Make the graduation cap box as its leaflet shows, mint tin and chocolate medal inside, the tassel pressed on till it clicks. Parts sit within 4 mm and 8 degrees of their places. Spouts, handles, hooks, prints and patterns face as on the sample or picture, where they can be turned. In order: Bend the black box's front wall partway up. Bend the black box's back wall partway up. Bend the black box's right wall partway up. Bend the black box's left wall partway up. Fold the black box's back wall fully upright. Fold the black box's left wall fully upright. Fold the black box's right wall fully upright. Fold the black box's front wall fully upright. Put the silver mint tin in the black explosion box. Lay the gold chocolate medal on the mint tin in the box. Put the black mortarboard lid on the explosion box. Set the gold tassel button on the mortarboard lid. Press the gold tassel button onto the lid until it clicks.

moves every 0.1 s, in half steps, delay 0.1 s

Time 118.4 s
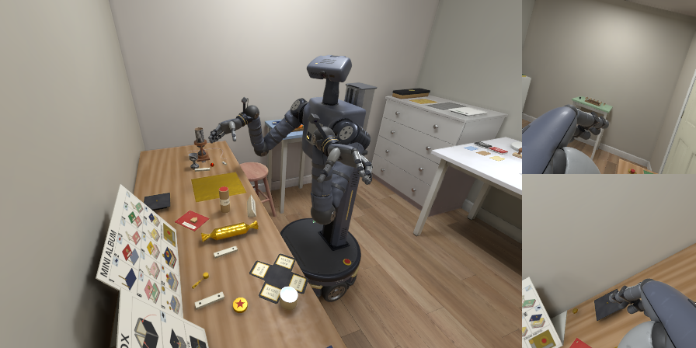C529 R455613537483546413402502520096t515488623i521606624m504606625r487607622l472604602e501660614 L553587402464540416424540551096t515512623i521394624m504394625r487393622l472396602e561658455

hold
R500496500 L500496500
R500488500e500490500 L500488500e500490500
R500478500e503478501 L500478500e503478501
R500468500e503468501 L503470501e503470501
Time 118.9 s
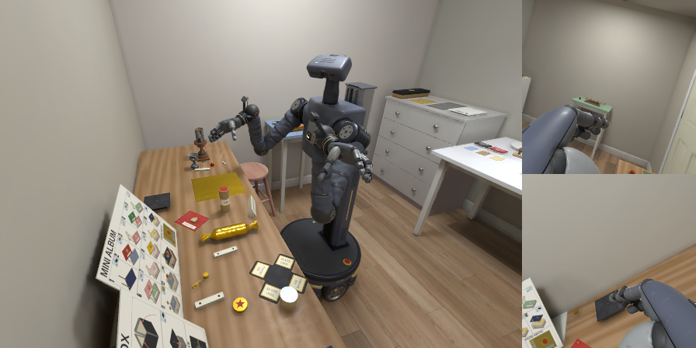C529 R455610537483546413402502520096t515488623i521606624m504606625r487607622l472604602e501657614 L553584402464540416424540551096t515512623i521394624m504394625r487393622l472396602e560655455

R501460502e500462500 L503460501e500462500
R500452500e495454497 L500452500e494452496
R500450500e492454496 L500450500e492450494
R500456500e497458497 L500456500e495456497
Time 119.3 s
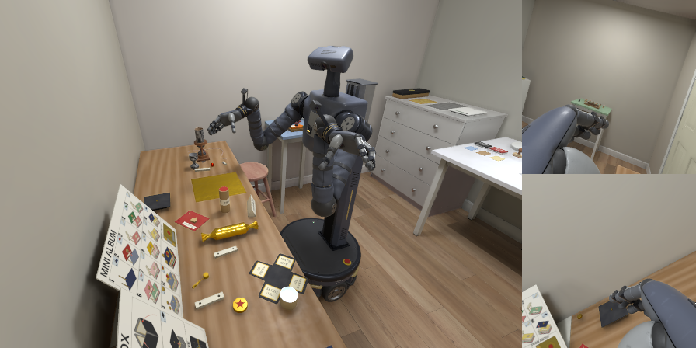C529 R455601537483546413402502520096t515488623i521606624m504606625r487607622l472604602e501650614 L553575402464541416424540551096t515512623i521394624m504394625r487393622l472396602e560648454

R500460500e500460500 L500460500e500460500
R502460499e500460500 L500460500e502460499
R502462499e503462501 L500462500e503462501
R500462500e503462501 L500460500e501462502
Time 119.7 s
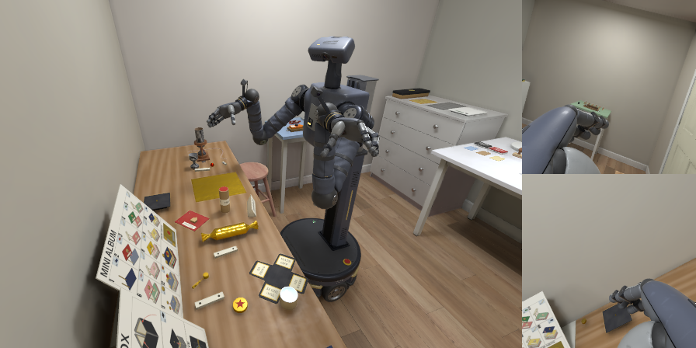C529 R455591537483546413402502520096t515488623i521606624m504606625r487607622l472604602e500639613 L553565402464541416424540551096t515512623i521394624m504394625r487393622l472396602e559636454

R500460500e500460500 L500458500e500460500
R501460502e501460502 L501460502e500460500
R501460502e501460502 L501462502e501462502
R500460500e500460500 L500460500e500460500
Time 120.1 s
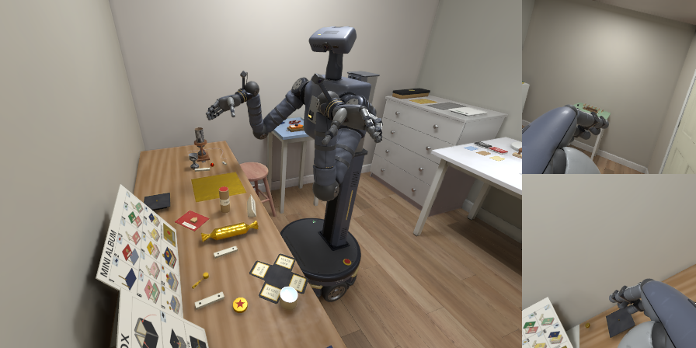C529 R455583537483546413402502520096t515488623i521606624m504606625r487607622l472604602e500632613 L553557402464541416424540551096t515512623i521394624m504394625r487393622l472396602e559629454

R500460500e499460498 L500458500e499458498
R500460500e500460500 L500460500e500460500
R500460500e503460501 L500462500e501462502
R500462500e503460501 L500462500e503462501
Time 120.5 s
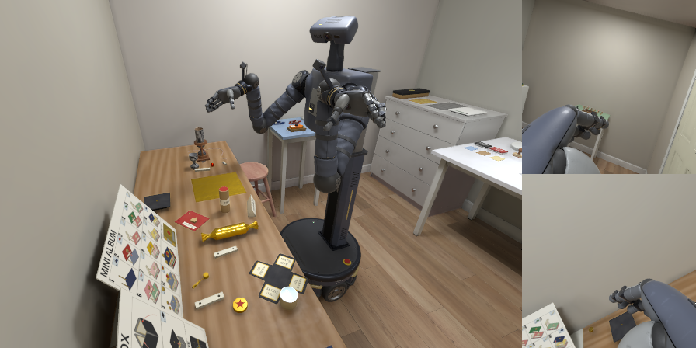C529 R455573537483546413402502520096t515488623i521606624m504606625r487607622l472604602e500621613 L553547402464541416424540551096t515512623i521394624m504394625r487393622l472396602e559618454

R500460500e500460500 L500460500e500460500
R500460500e500460500 L502460499e500460500
R500462500e503462501 L500462500e501462502
R500468500e505466503 L501466502e506466504
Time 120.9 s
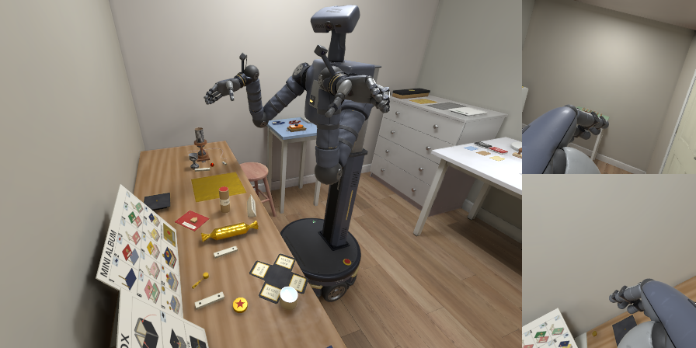C529 R455564537483546413402502520096t515488623i521606624m504606625r487607622l472604602e500612613 L553538402464541416424540551096t515512623i521394624m504394625r487393622l472396602e559609454

R501476502e508472506 L501476502e509476508
R501486502e506484504 L500486500e506486504
hold
hold
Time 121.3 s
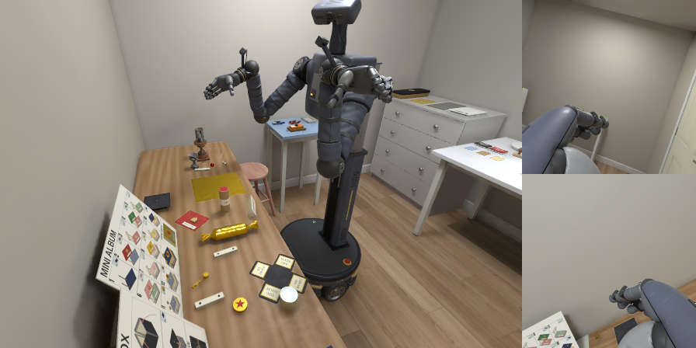C529 R455561538483546413402502520096t515488623i521606624m504606625r487607622l472604602e502608614 L553535402464540416424540551096t515512623i521394624m504394625r487393622l472396602e561606455

hold
L498496501499502498500
R502498499 L490492501496506495500
L477486501494512489500
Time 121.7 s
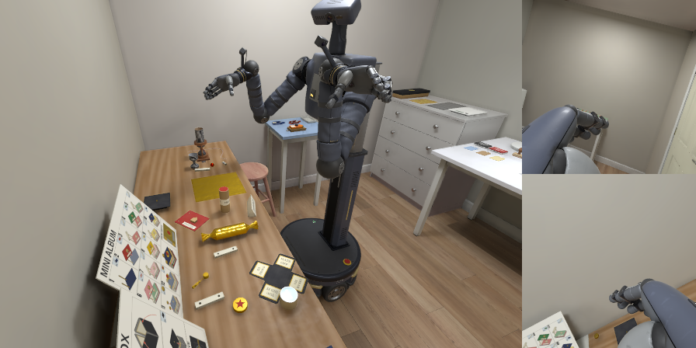C529 R455561538483546413402502520096t515488623i521606624m504606625r487607622l472604602e501608614 L552534402464540416425541552096t515512623i521394624m504394625r487393622l472396602e561606455

L463482502491518484500e513494483
L449476506486524477500e522492476
L436476511484530470500e523490475
L425476516482536466500e525488473
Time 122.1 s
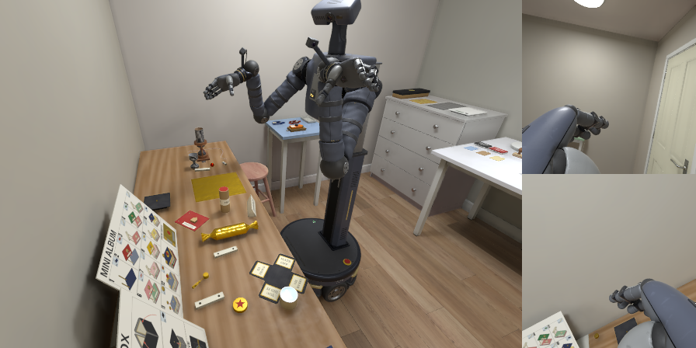C529 R455561537483546413402502520096t515488623i521606624m504606625r487607622l472604602e501608614 L542530403457540419441556558096t515512623i521394624m504394625r487393622l472396602e563605452

L414480526479540461500e530484469
L406486535477544455500e533482466
L401498543476548451500e536478463
L397514553474552447500e541476463
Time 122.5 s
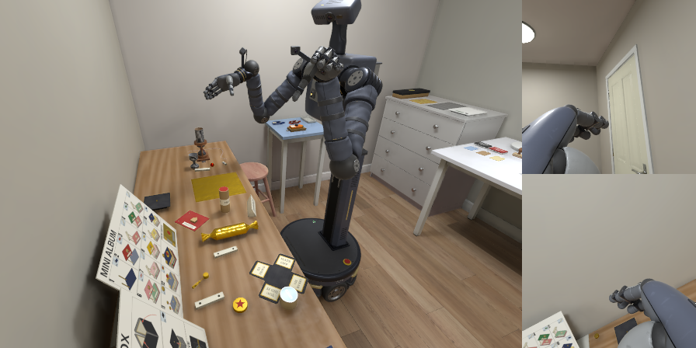C529 R455561537483546413402502520096t515488623i521606624m504606625r487607622l472604602e502608614 L522527410447543427482578560096t515512623i521394624m504394625r487393622l472396602e569601445

L400530560474554446500e543474463
L409546568475556443500e545470464
L419564573477556442500e548466465
L434578574481556443500e548464467
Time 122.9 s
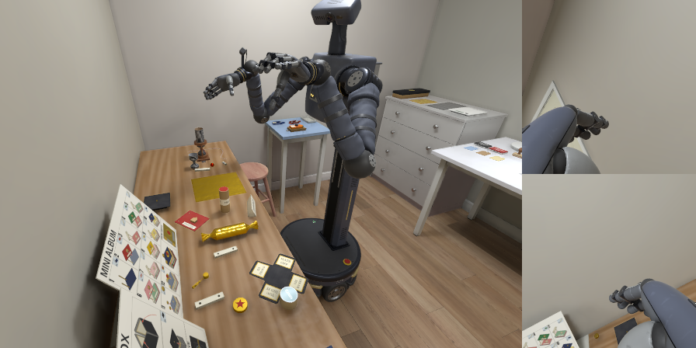C529 R455561537483546413402502520096t515488623i521606624m504606625r487607622l472604602e501608614 L501535424441555441539583539096t515512623i521394624m504394625r487393622l472396602e578595437

L451588575486556446500e546462468
L467596572489554447500e547460470
L485600568492550450500e546460474
L500596563498548454500e547458476
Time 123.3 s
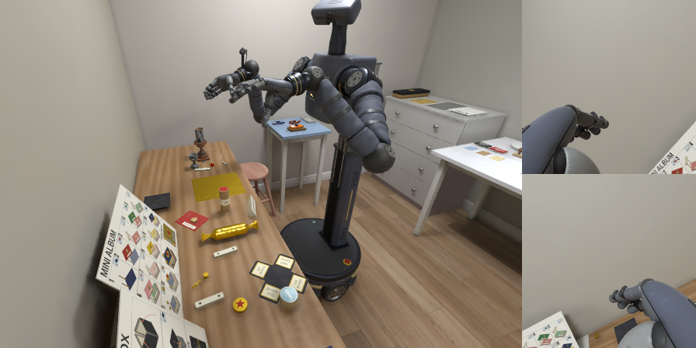C529 R455561537483546413402502520096t515488623i521606624m504606625r487607622l472604602e501608614 L491556440448573457579561507096t515512623i521394624m504394625r487393622l472396602e588587430

L512590557503544457500e542460480
L523582549506538460500e537462484
L529572543508534466500e534464487
L531562536510528472500e532468489
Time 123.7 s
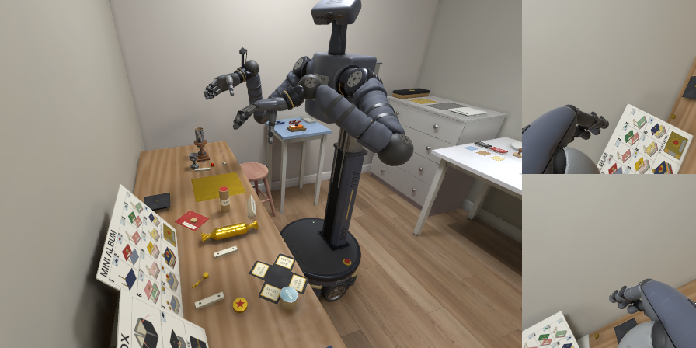C529 R455561537483546413402502520096t515488623i521606624m504606625r487607622l472604602e501608614 L496578454464590474593531478096t515512623i521394624m504394625r487393622l472396602e599576425

L531550530511522475500e527470491
L529540524510518480500e521472493
L523530518510514484500e515480495
L517520513506510487500e509486497
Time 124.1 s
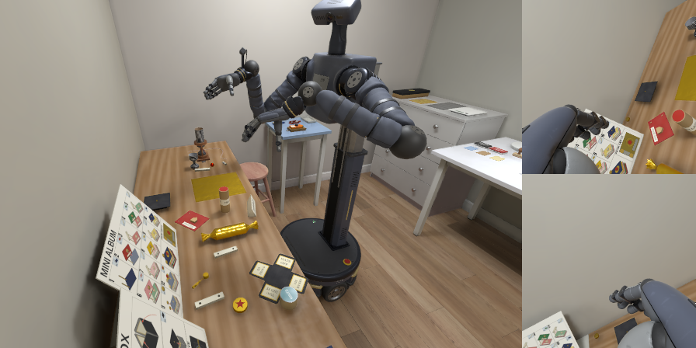C529 R455561537483546413402502520096t515488623i521606624m504606625r487607622l472604602e501608614 L502587459475596485592519467096t515512623i521394624m504394625r487393622l472396602e603571424

L511510507504506492500
L505504503
hold
hold
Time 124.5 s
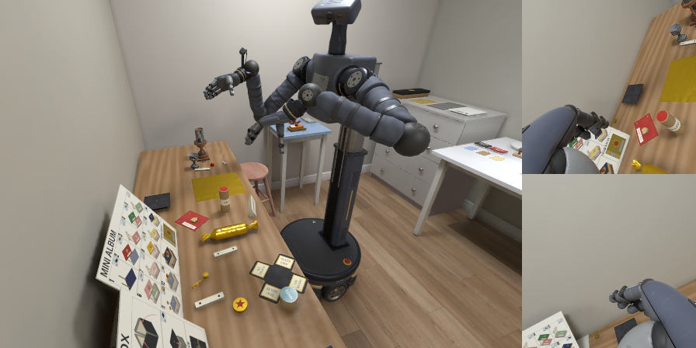C529 R455561537483546413402502520096t515488623i521606624m504606625r487607622l472604602e502608614 L504589461479597488592516464096t515512623i521394624m504394625r487393622l472396602e605569423

R501498502503500501500
R502496512511496509500
R504494524521490518500
R504502532526488523500
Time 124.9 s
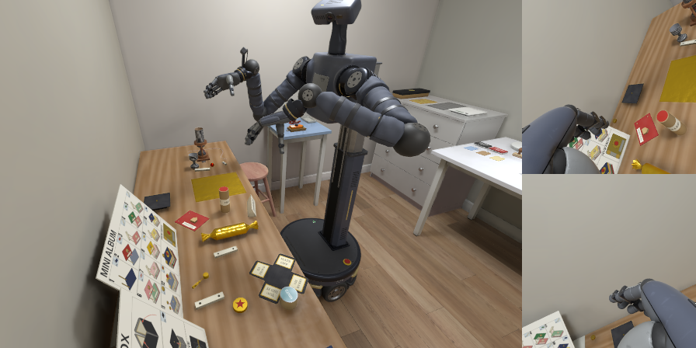C529 R455561540483552417402493516096t515488623i521606624m504606625r487607622l472604602e500606618 L504589461479597488592516464096t515512623i521394624m504394625r487393622l472396602e605569423

R505514534526488523500
R505520534528486520500
R505522534528484520500
R504522532527484518500
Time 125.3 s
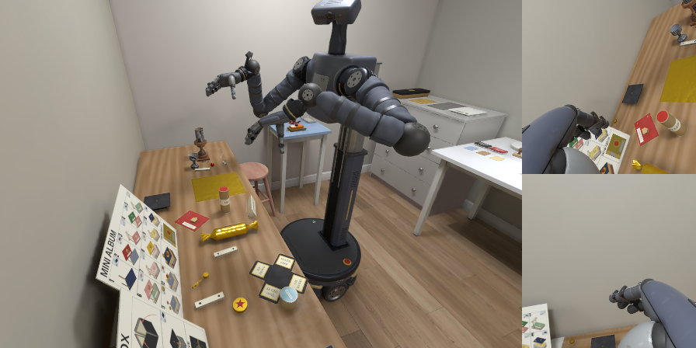C529 R456564547481564426403477505096t515488623i521606624m504606625r487607622l472604602e501604628 L504589461479597488592516464096t515512623i521394624m504394625r487393622l472396602e605569423

R504522532527484518500
R505522534527484518500
R505522534527482517500
R507522534526482515500
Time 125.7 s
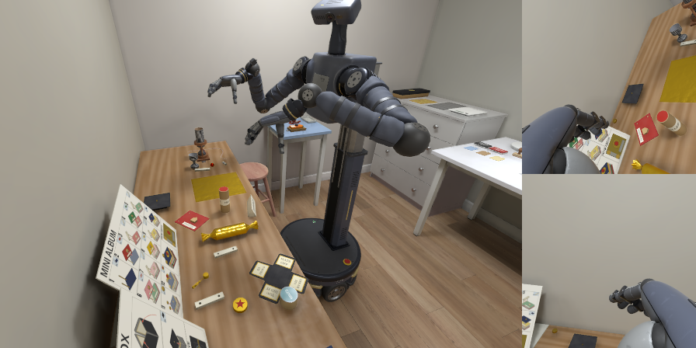C529 R457570555479576438408464486096t515488623i521606624m504606625r487607622l472604602e504601641 L504589461479597488592516464096t515512623i521394624m504394625r487393622l472396602e605569423

R505522534528482514500
R505522534528480514500
R504522532528480514500
R504524532527480512500
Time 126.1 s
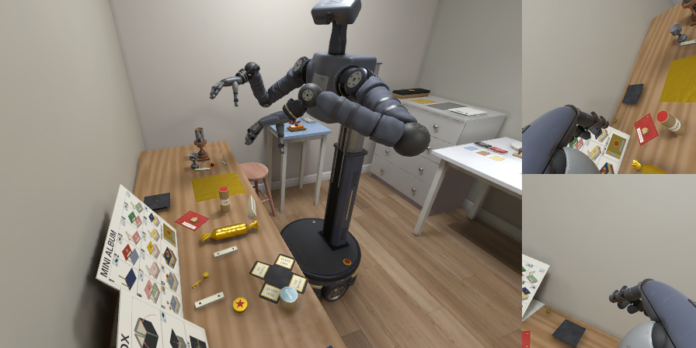C529 R458576564478586454417459462096t515488623i521606624m504606625r487607622l472604602e509594657 L504589461479597488592516464096t515512623i521394624m504394625r487393622l472396602e605569423

R504522532527478510500
R505522534528478510500
R505522534528478510500
R506524532528478508500
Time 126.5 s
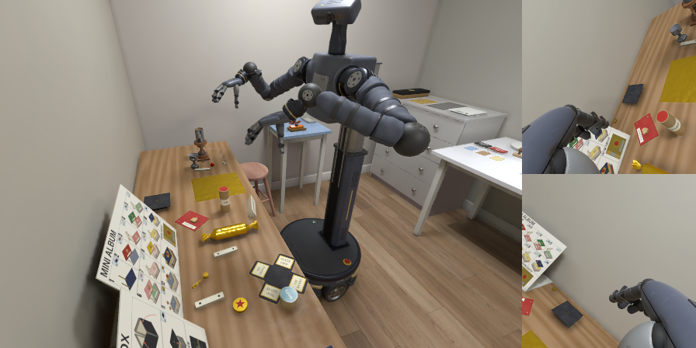C529 R459581572477593470429463440096t515488623i521606624m504606625r487607622l472604602e513586667 L504589461479597488592516464096t515512623i521394624m504394625r487393622l472396602e605569423

R506524532527478506500
R504522530527478506500
R504522530529478505500
R504522530528476503500
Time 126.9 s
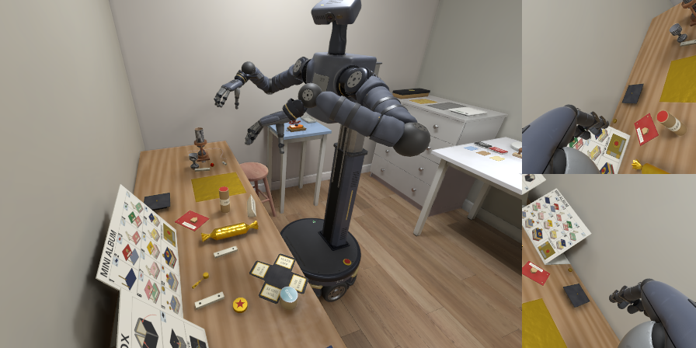C529 R460586578477596484440473424096t515488623i521606624m504606625r487607622l472604602e515580671 L504589461479597488592516464096t515512623i521394624m504394625r487393622l472396602e605569423

R504518526526478502500
R503510516515486501500
hold
hold
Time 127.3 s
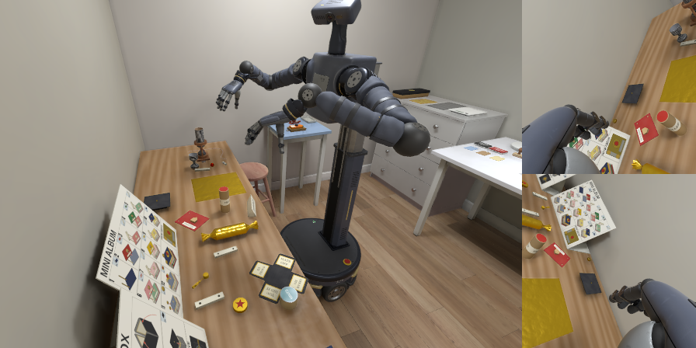C529 R461589584476597496452484414096t515488623i521606624m504606625r487607622l472604602e515574674 L504589461479597488592516464096t515512623i521394624m504394625r487393622l472396602e605569423

R500500500500502500500
hold
hold
B500500501
B500500511
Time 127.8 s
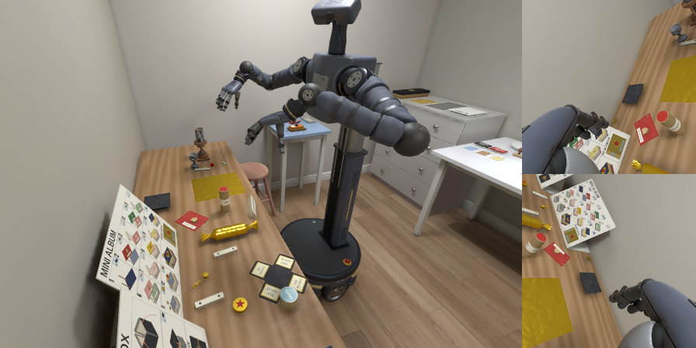C529 R461589584476597496451484414096t515488623i521606624m504606625r487607622l472604602e515574674 L504589461479597488592516464096t515512623i521394624m504394625r487393622l472396602e605569423

B500500527
R501500496 L501500497 B500500539
B500500537
B500500523
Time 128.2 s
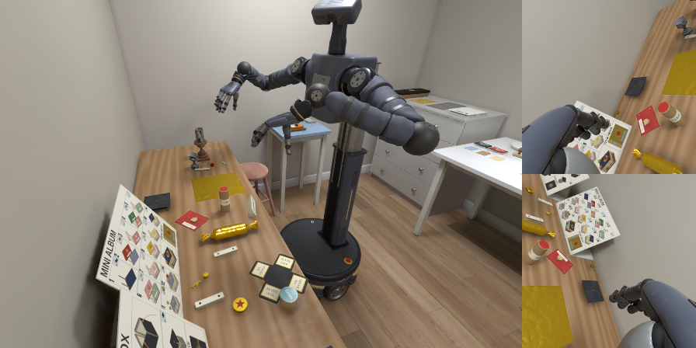C529 R459589572477597494458484410096t515488623i521606624m504606625r487607622l472604602e504575665 L513589454480597486595516472096t515512623i521394624m504394625r487393622l472396602e618569425

L501500502 B501500509
R498500507 B505500508
B511500518
B516500531
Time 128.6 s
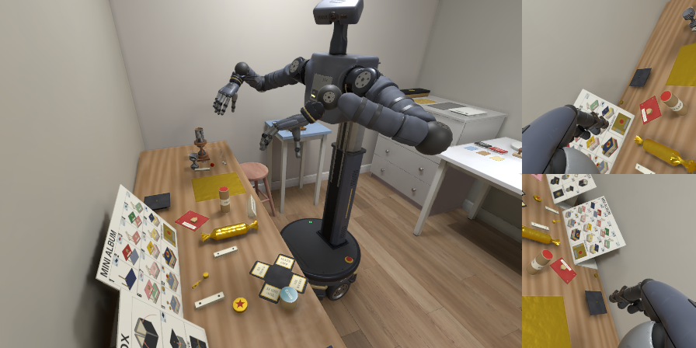C529 R458589566477597493462484409096t515488623i521606624m504606625r487607622l472604602e498574661 L517589450480597485596516476096t515512623i521394624m504394625r487393622l472396602e622569425

B521501541
B525501549
R501500496 B529501556
L502500499 B532502562
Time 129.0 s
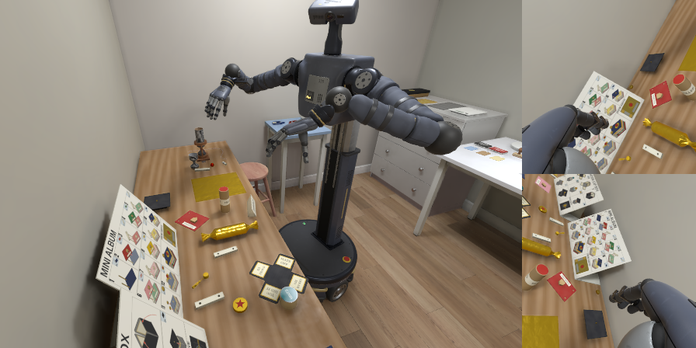C529 R451589546478597490473484405096t515488623i521606624m504606625r487607622l472604602e482575647 L522589438482597483598516487096t515512623i521394624m504394625r487393622l472396602e629569425

R497500499500498500500 B535502569
R499500496 B537503572
B539503575
L501500497500498500500 B540503577
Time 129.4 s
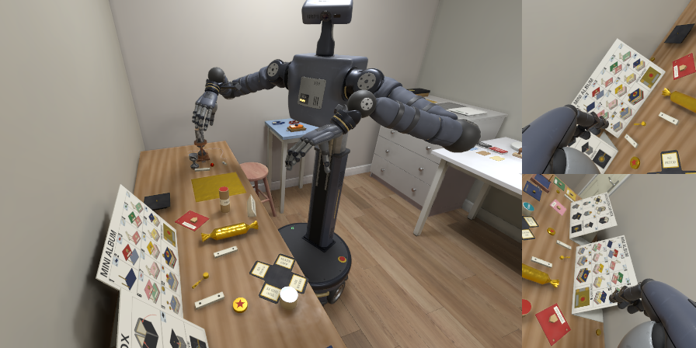C529 R444589509481597485494484401096t515488623i521606624m504606625r487607622l472604602e453575614 L537589418486597480598516507096t515512623i521394624m504394625r487393622l472396602e644568428

B540503577
B540503577
B539503574
B537503570
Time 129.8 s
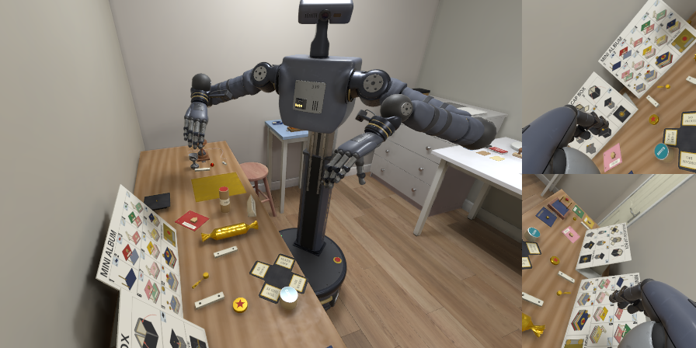C529 R446589460485597481521484403096t515488623i521606624m504606625r487607622l472604602e425575557 L560589397492597477593516534096t515512623i521394624m504394625r487393622l472396602e663569436

B534503566
B531502559
B528502551
B524502545
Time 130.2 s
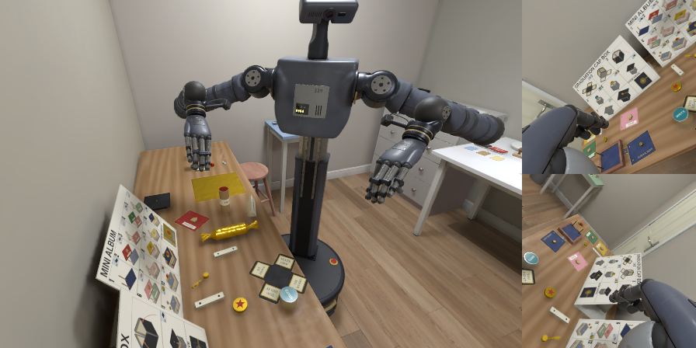C529 R456589428489597479538484409096t515488623i521606624m504606625r487607622l472604602e418575527 L579589387497597476585516551096t515512623i521394624m504394625r487393622l472396602e671569443

R499500504 L499500503 B519501537
B514501526
R499498504 B509501518
L497496503500502500500 B504501510
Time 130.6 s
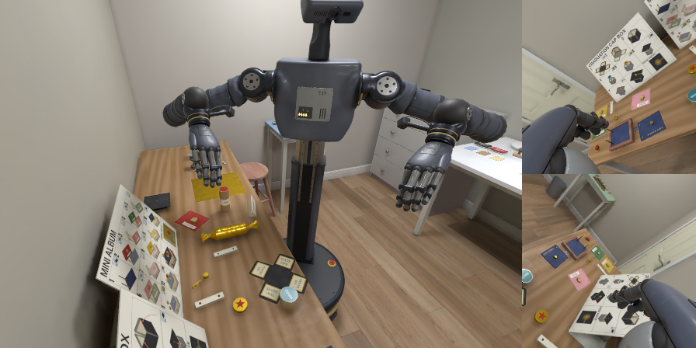C529 R465589409491597478548485414096t515488623i521606624m504606625r487607622l472604602e416575503 L592590382499597476578516560096t515512623i521394624m504394625r487393622l472396602e677569448

R497498505500502500500
hold
hold
hold
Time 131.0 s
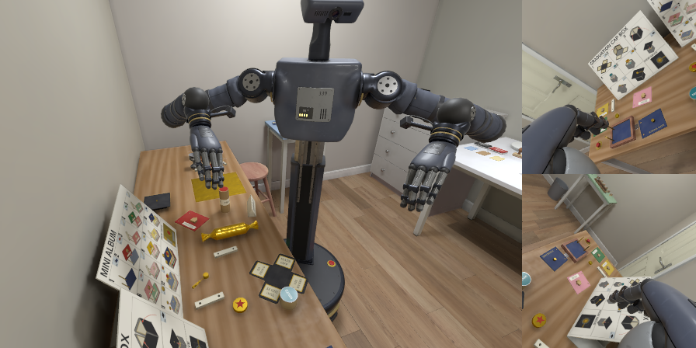C529 R466589407491597478549484414096t515488623i521606624m504606625r487607622l472604602e416574500 L593589382499597476578516560096t515512623i521394624m504394625r487393622l472396602e677569448

hold
hold
hold
B500500500
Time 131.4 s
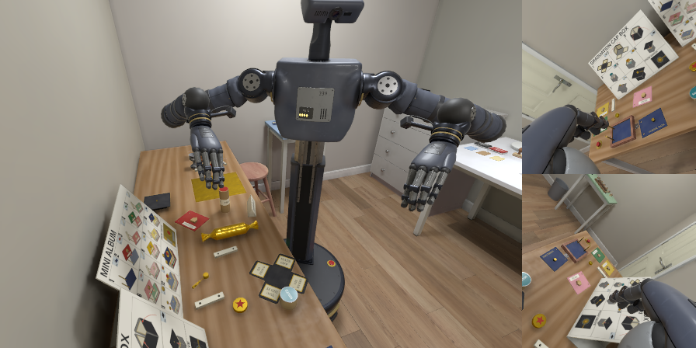C529 R466589407491597478549485414096t515488623i521606624m504606625r487607622l472604602e416574499 L594589382499597476578516561096t515512623i521394624m504394625r487393622l472396602e677569449

Lt511493502i500495498m500498500
Lt543468499i502485493m500490498r499495498l499499499
Lt559437483i504470481m500476494r498486495l496494496
Lt544415463i505471479m500462483r497472485l492487490
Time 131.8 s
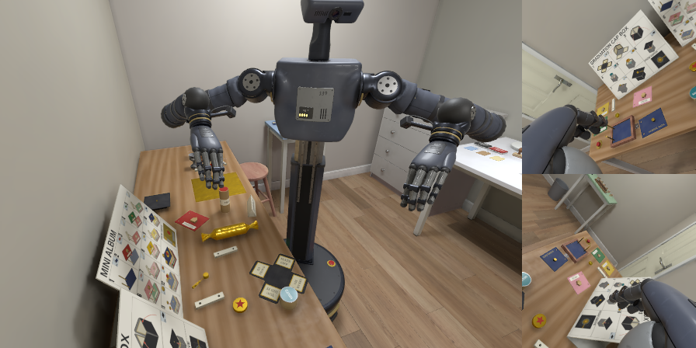C529 R466589407491597478549484414096t515488623i521606624m504606625r487607622l472604602e416574499 L594589382500597476578516561094t544495625i522384620m504387624r487390621l472396602e677569449

Lt500414453i504477479m500466480r496470481l491485487
Lt483445468i502490489m501484488l492488488
Lt483477487i501497496m501492492r498493494l495493492
Lt491495499i501500500m500501501r500501500
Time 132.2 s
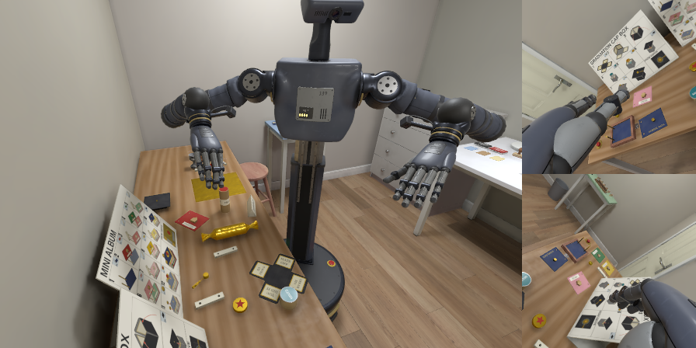C529 R466589407491597478549484414096t515488623i521606624m504606625r487607622l472604602e416574499 L593589382500597476578516561035t568404578i526358600m504351606r483359602l463383592e677569449

Lt493504507i502508507m500539521r501521514l499501500
Lt488511514i502516513m500593510r504571516l504534515
Lt482518516i502520515m501603464r507598481l513573501
Lt480515511i501516510m501566442r506577447l516576466
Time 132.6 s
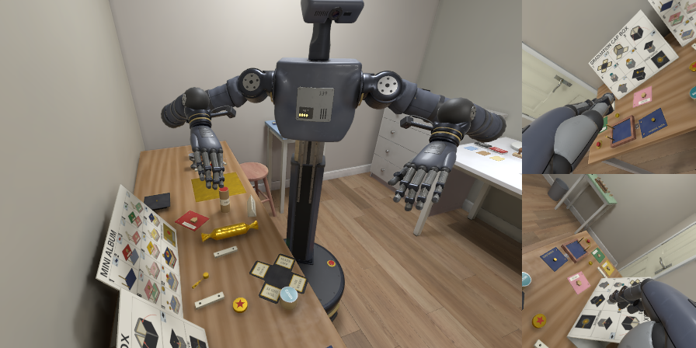C529 R466589407491597478549484414096t515488623i521606624m504606625r487607622l472604602e416574499 L593589382499597476578516561007t555404584i528369610m504395627r484387618l462389597e677569449

Lt484511506i501509504r503532442l508545451
Lt492506501l506509465
Lt496502500i500501500m500500493r500499490l503499490
Lt500502500i500499499m500499495l501499496
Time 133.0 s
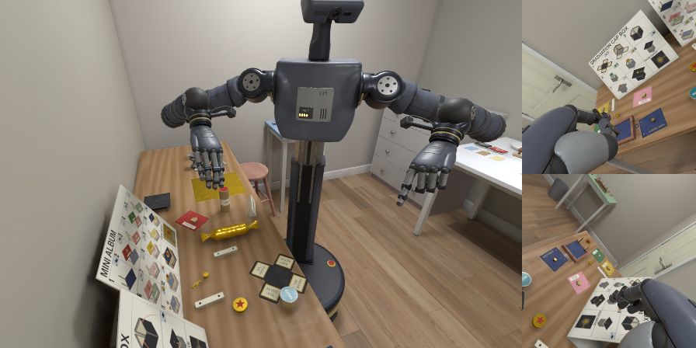C529 R466589407491597478549484414096t515488623i521606624m504606625r487607622l472604602e416574499 L593589382499597476578516561000t533420595i529390623m505461569r490463560l478463557e677569449

Ri499500500m500496500 Lt500502500m500499496
Ri497500500m500476497r500484501l500495502 Li501497498
Ri496500500m501450480r500456492l502471507
Ri495500500m502446456r502438465l506442491
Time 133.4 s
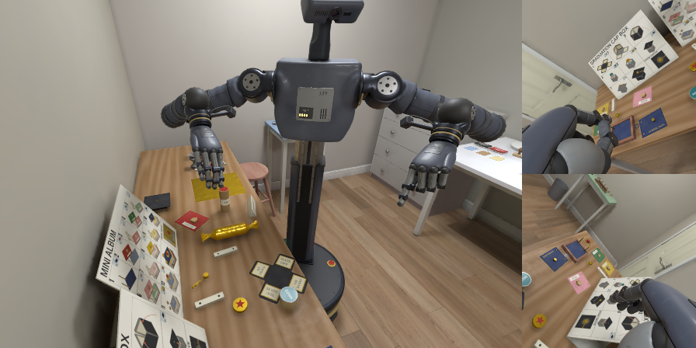C529 R466589407491597478549484414095t515488623i519606624m504590624r487596623l472600604e416574499 L593589382500597476578516561000t533422595i529393624m505460564r490463559l478463555e677569449

Rm502466457r503453448l507442463
Rm501488474r502479458l505468455
Rl501493470
Rm500499495l500501487
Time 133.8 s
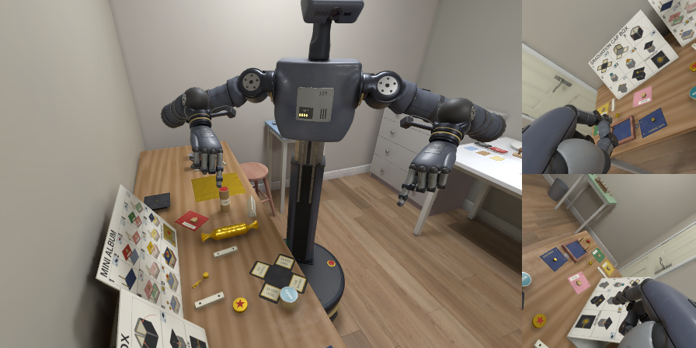C529 R466589407491597478549484414072t515488623i515605624m506545579r490540574l479538573e416574499 L593589382500597476578516561000t533422595i529393624m505460564r490463559l478463555e677569449

Rr500500498
Rr500500498l500501497
R507510502499504498500t500508502i500486502r500501497l500500499 L492510503500504500500
R520530502501512496500t500512501i500483498 L479530507499512498500
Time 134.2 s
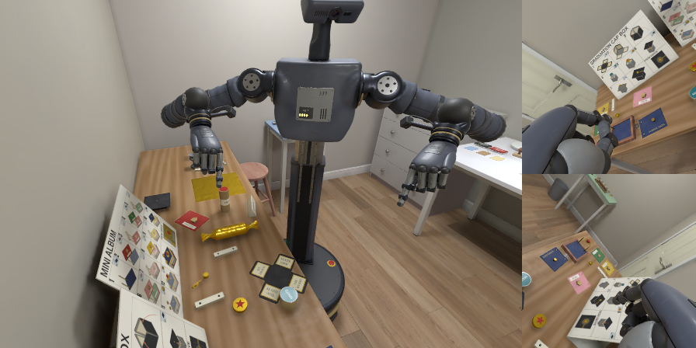C529 R466589407491597477548484414071t515488623i515605624m506544575r490539568l478539560e416575500 L593589382499597476578516560000t533422595i529393624m505460564r490463559l478463555e677570449

R533554504504520492500t500512501i500485496 L466552507498520494500
R541572503504524492500t500510498i500488486 L458572506500526494500
R547584503504526492500t500509493i501490485 L451580504500528494500
R551584507504526492500t500512486i500497493 L444578504497528492500
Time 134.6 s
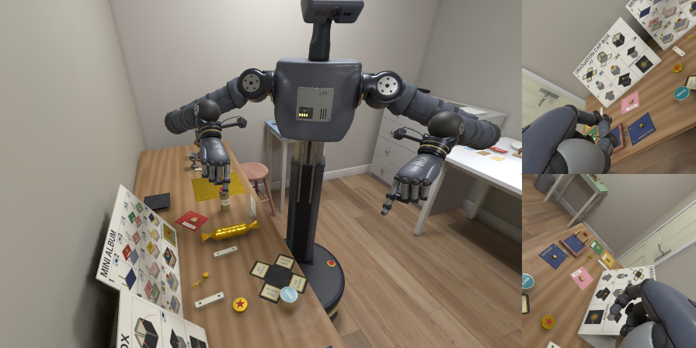C529 R472600408493598481536484408047t515502624i515584619m506544575r490540566l478539560e419582499 L587600383499597476586513549000t533422595i529393624m505460564r490463559l478463555e673576446

R553582508504526492500t501511487i500501500 L437574506497530492500
R553582508503526495500t500507500i501494497m500500498r500500498l501500499 L432572505497530492500
R556580509503526495500t499498501i500498496m500500499r500500499l501500500 L432570504497528492500
R558580508503526495500t500500497i500501500 L430568504496528493500
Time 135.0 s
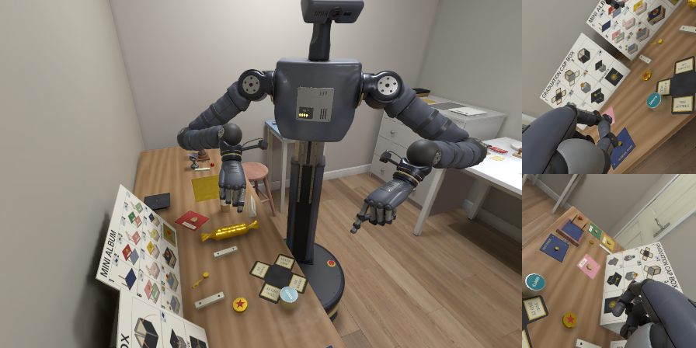C529 R484619409495599485516485402031t516515612i516579611m506544574r490540566l479539560e430599497 L573617384500597474596508528000t533422595i529393624m505460564r490463559l478463555e663589441

R558580508503526495500t500500493i500503500m500500501r500500501 L427568503496530493500
R556578509503526497500 L425568504497530492500
R556580511505524496500t500501497i500499498 L425566504497528492500
R556580511505524496500 L427570503495528491500
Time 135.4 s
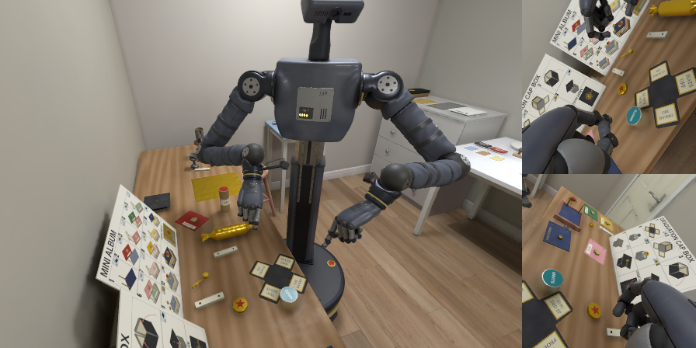C529 R499639412497599489493488401031t516515608i516579608m506544574r490540566l479539560e451618499 L555634384499596472600501503000t533422595i529393624m505460564r490463559l478463555e646600433

R554582512503524497500 L429572500495530491500
R554582512503524497500 L431574502495530491500
R552580510504524499500e571528512 L436574498495528491500
R547578510504524499500e564522508 L442576496497526491500
